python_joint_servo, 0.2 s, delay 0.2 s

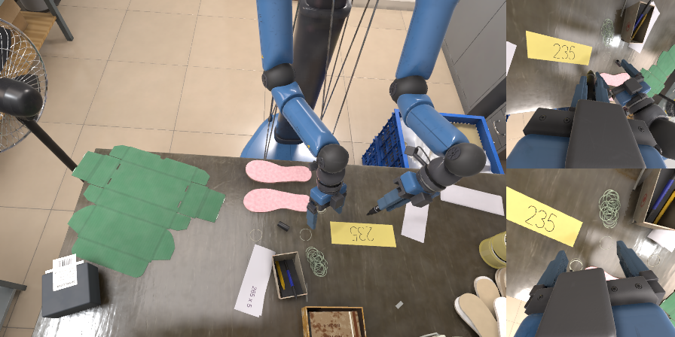R joints -23 15 85 -3 -78 -10, 569 -15 98, 36 10 -93, 53 -84 11, 94. L joints 0 21 95 26 -107 12, 572 124 210, 12 -42 -90, 1 -91 42, 16. Torso joints 715. Base. Camera 882 -271 973, -47 4 -88, -1 100 5
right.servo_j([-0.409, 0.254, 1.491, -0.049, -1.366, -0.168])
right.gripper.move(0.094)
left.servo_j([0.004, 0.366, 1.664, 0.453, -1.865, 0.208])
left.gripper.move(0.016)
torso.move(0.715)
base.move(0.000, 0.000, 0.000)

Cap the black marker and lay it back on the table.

right.servo_j([-0.199, 0.395, 1.379, 0.015, -1.717, -0.744])
left.servo_j([0.128, 0.206, 1.883, 0.796, -1.730, 0.265])
left.gripper.move(0.000)
